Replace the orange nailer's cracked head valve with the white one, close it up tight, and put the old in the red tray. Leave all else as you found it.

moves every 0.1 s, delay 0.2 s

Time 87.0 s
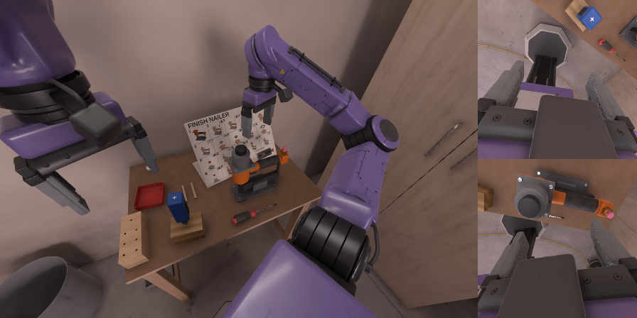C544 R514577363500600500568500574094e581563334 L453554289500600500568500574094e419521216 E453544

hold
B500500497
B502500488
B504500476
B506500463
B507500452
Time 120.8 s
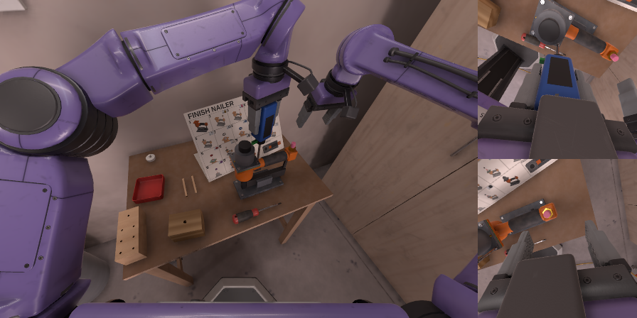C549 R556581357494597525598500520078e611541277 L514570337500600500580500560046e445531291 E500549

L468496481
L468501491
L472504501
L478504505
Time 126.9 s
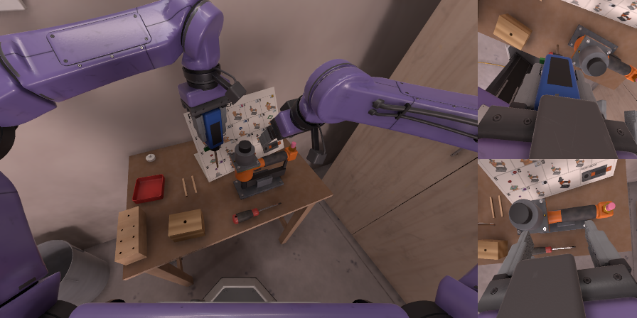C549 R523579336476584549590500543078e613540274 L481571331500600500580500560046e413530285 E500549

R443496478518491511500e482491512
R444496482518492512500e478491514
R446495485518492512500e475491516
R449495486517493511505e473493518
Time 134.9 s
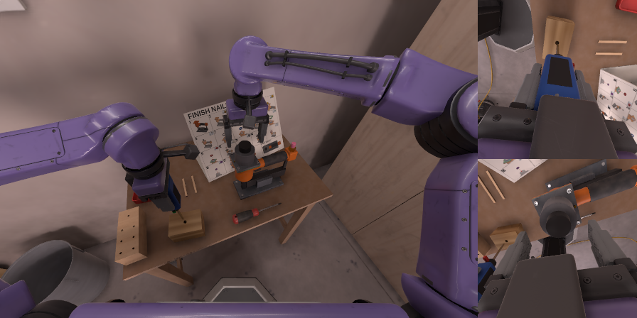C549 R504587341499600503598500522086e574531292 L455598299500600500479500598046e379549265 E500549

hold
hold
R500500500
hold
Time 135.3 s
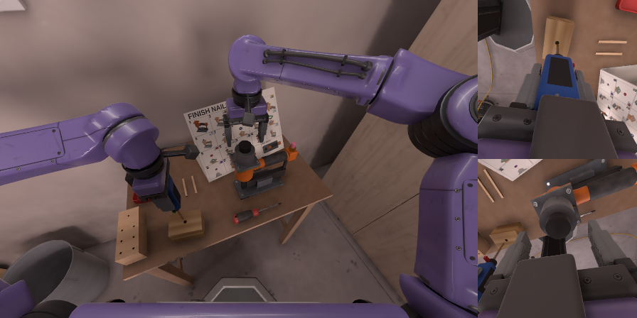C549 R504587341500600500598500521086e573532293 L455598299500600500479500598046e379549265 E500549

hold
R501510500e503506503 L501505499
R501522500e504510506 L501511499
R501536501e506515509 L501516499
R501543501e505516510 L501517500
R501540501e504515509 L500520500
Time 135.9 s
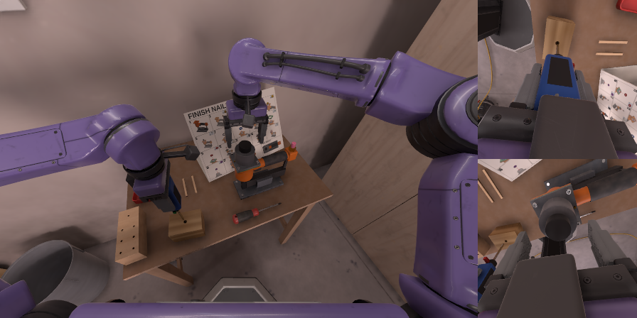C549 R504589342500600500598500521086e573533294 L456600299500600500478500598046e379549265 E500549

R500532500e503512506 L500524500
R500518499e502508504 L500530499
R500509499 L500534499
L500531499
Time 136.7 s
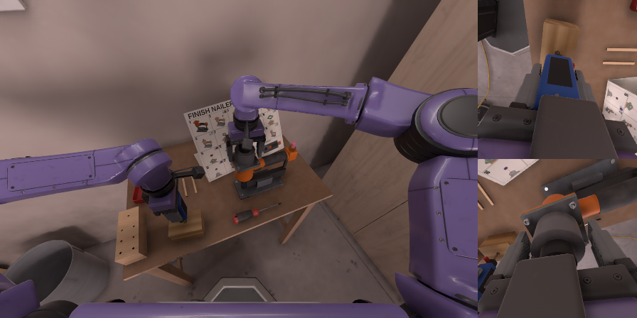C549 R504605342500600500598500521086e575539297 L456617299500600500478500598046e378555268 E500549

R500499499500500500460 L500499500
R500499500500500500460 L500499500499500500500
R500499500500500500460
R500500500
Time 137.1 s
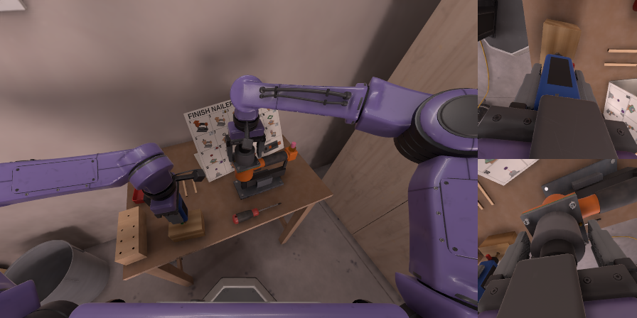C549 R504605342500600500598500521086e575539297 L456619299500600501479499598046e378556268 E500549

hold
R500500499500500500460
R500500499500500500490
R500500499500500500490
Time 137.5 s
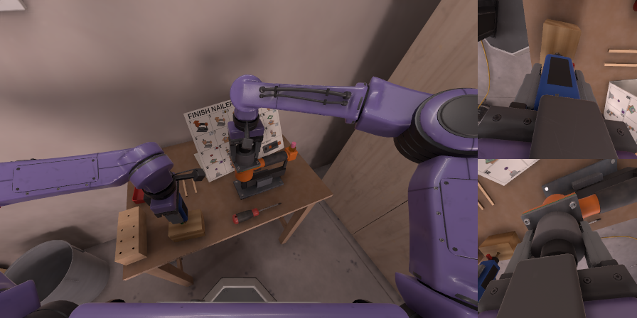C549 R504605342500600500598500521065e575539297 L456619299500600500479500598046e378556268 E500549

R500500500500500500490
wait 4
L500500500500500500530
hold
hold
hold
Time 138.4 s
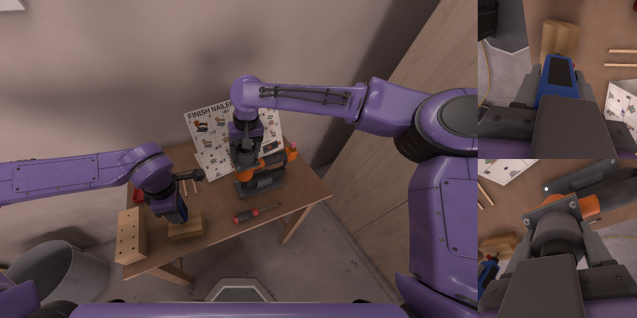C549 R504605342500600500598500521065e574539297 L455619299500600500479500598060e378556268 E500549

R500499500 L500496500
R500497500 L500490500
R500496500 L500478500
R500494500 L500467500
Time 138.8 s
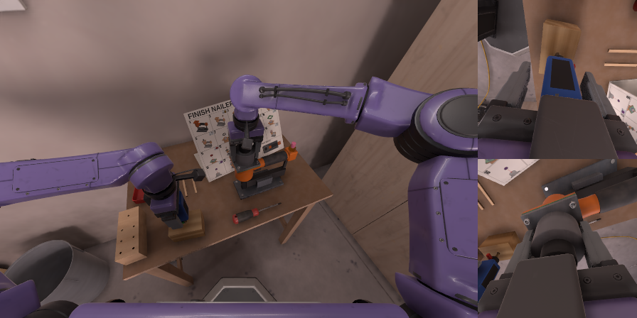C549 R504605342500600500598500521065e574539297 L455619299500600500479500598076e378556268 E500549

R500494499 L501458499e501489496
R500494499 L501455499
R500495500 L501459500
R500496500 L500468500
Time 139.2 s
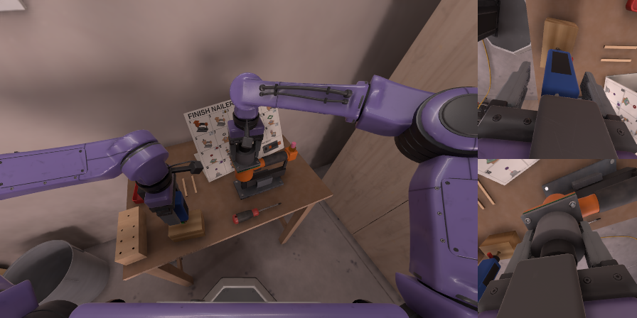C549 R504603342500600500598500521065e574538297 L455610299500600500478500598076e378553266 E500549

L500478500
hold
hold
hold
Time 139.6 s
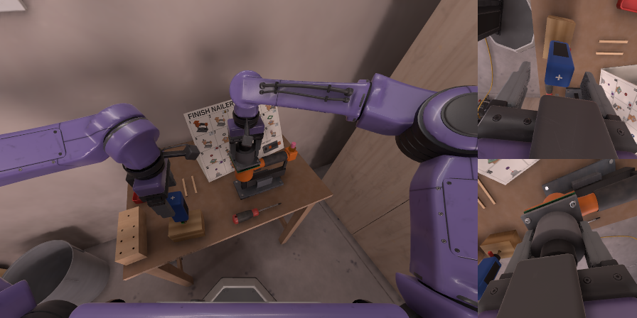C549 R504602342500600500598500521065e574538297 L456598299500600500479500598076e379550265 E500549

hold
R500492500 L505499503500504500500
R500484500 L510497507500508500500
R500470500 L518495514500514500500
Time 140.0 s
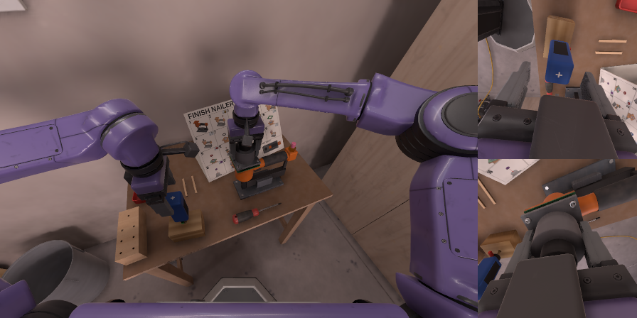C549 R504602342500600500598500521065e574538296 L456597299500600500479500598076e379549265 E500549

R501462502e496489493 L524493519500519500500
R501461512 L528493523500523500500
R501466526 L531492524500525500500
R502478544 L532492525500525500500
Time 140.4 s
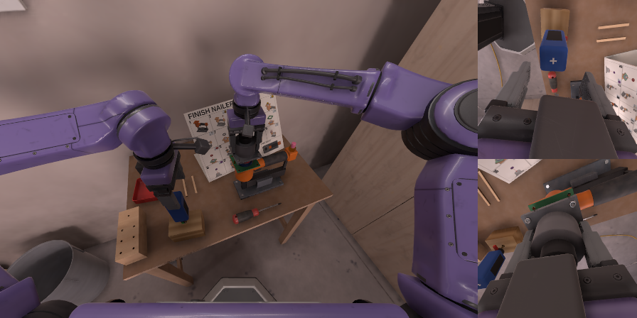C549 R504593342500600500598500521065e574535295 L461595304500600500495500600076e383546270 E500549

R505489557 L532493526500525499500
R517497560e471524516 L531494526501525499500
R530500556e481525514 L532494526501525499486
R546500545e499520511 L532494525501526500500
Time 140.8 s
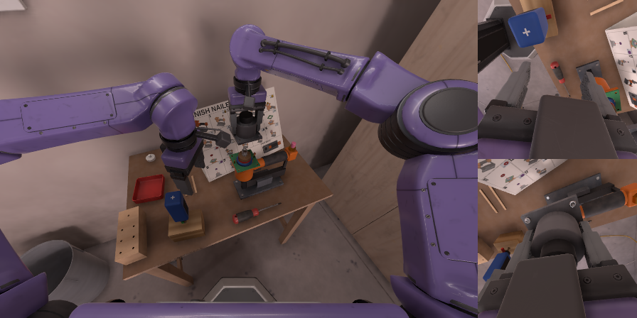C549 R505585356500600499598500521065e566536296 L471593312500600499523501597076e393541279 E500549

R556500535e511514506 L534494524500526500500
R561499527e519510504 L533495524500526500500
R558500523 L533495525500525499500
R547500518 L532497525501525499500
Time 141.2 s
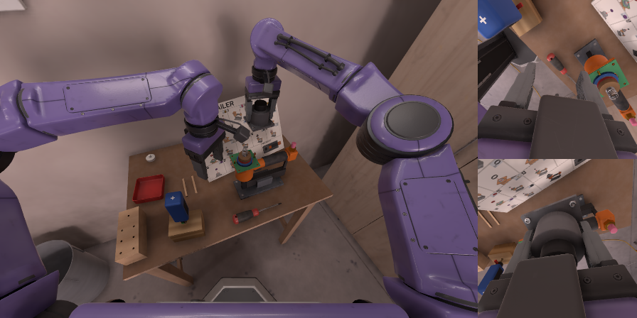C549 R519586371500600500598500521065e562543300 L482591321499600499550501586062e404538286 E500549

R534500513 L531499525501525499500
R519499507 L530503525501525500500
R509499503 L529505525501525500500
L528508524501524500500
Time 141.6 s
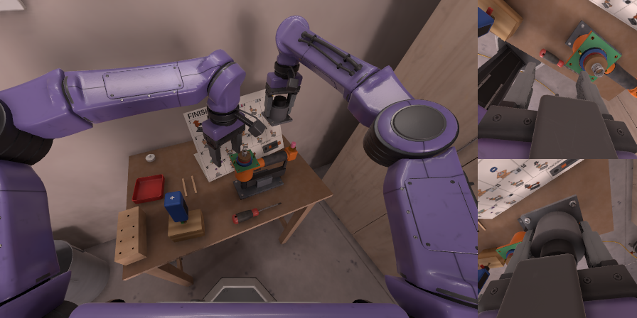C549 R534586377500600500598500521065e567546301 L492590329500600499573501569062e416537291 E500549

L526510522500523499496
L521509518500519499500
L515507513500514499500
L508504508501508500500
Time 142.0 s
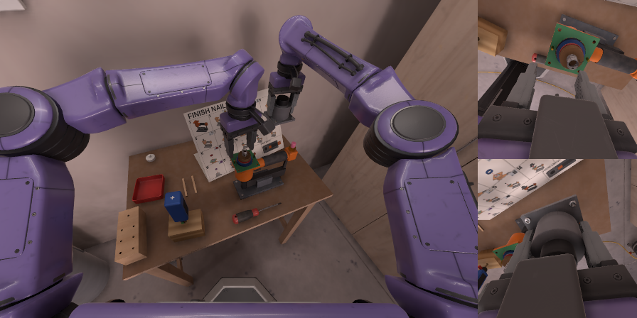C549 R535586378500600500598500521065e567546301 L501592337500600499589501546058e427538295 E500549

L504501504501504500500
L501500501
hold
hold
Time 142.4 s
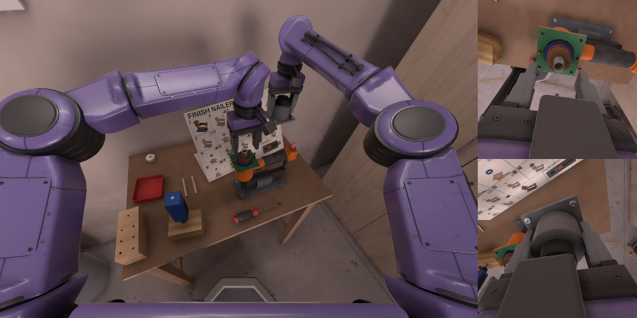C549 R535586378500600500598500521065e567546301 L505594340500600500593500537058e432540297 E500549

L499507502
L498514504
L498520504
L498521503
L499520502
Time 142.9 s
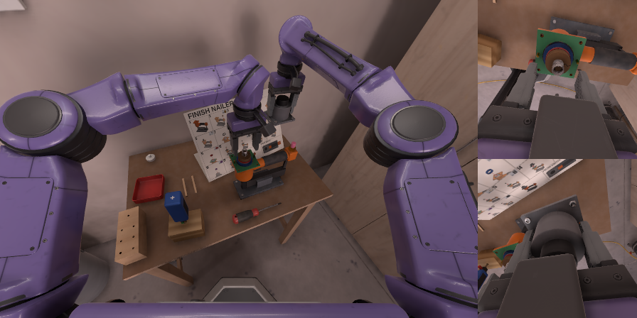C549 R535586378500600500598500521065e567546302 L504596341500600500593500537058e432541297 E500549

L500518500
L500512499
hold
hold
